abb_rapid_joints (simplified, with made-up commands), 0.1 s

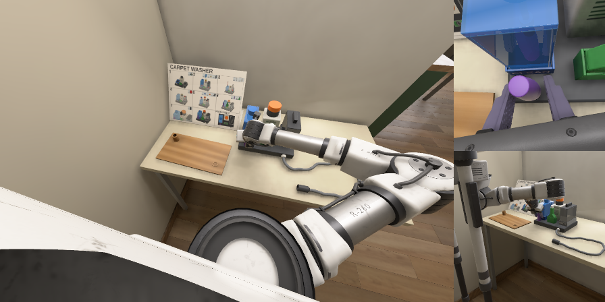R joints 57 98 -104 129 -127 59 72, 731 64 834, 55 13 -82, 23 -97 0, 38. Torso joints 595. Base. Camera 241 21 1378, 58 17 -80, 28 -96 0
MoveAbsJ [57.3,97.9,-103.8,129.1,-126.8,58.9,72.1], v10, fine, tool0;
g_MoveTo 38.2;
Set_torso [595.1];
Set_base [0.0,0.0,0.0];

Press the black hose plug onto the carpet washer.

MoveAbsJ [57.7,99.0,-102.2,129.5,-124.8,59.2,71.5], v80, fine, tool0;
